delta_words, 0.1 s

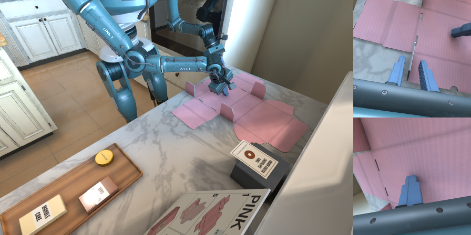R 242 495 688, 46 85 26, -62 51 -59, 0. L 245 456 856, 44 75 -49, -75 1 -66, 28. Base. Camera 511, 1 69 72, 100 -1 0

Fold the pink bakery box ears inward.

R down 7 tipaway 0 L right 1 tipaway 0 close 5 B500500500
